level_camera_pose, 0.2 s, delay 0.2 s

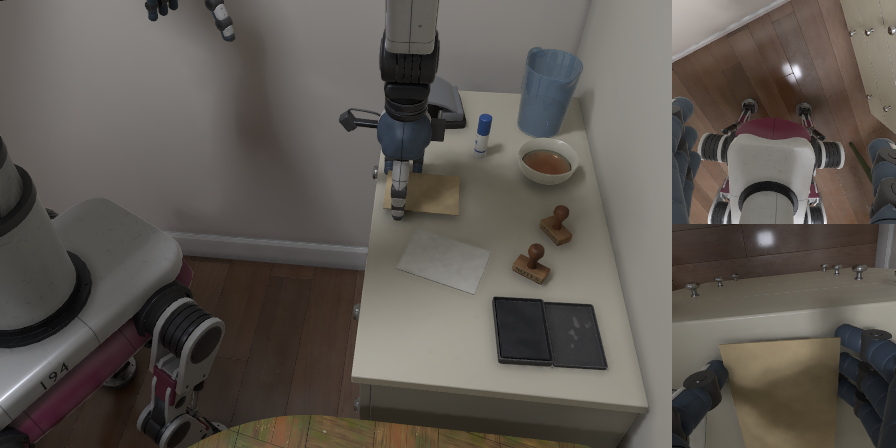R 85 675 734, 0 100 0, 15 0 99, 80, tips 0 -52 145, 23 46 147, 0 46 147, -23 46 147. L -246 501 959, 0 100 0, 81 0 -59, 126, tips 0 76 145, 23 -74 147, 0 -74 147, -23 -74 147. Camera 694, -2 72 70, 100 3 0
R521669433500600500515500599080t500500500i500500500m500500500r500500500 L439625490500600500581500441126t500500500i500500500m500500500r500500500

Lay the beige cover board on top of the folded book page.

R521669434500600500515500599066t500501500i500499500m500499500r500499500
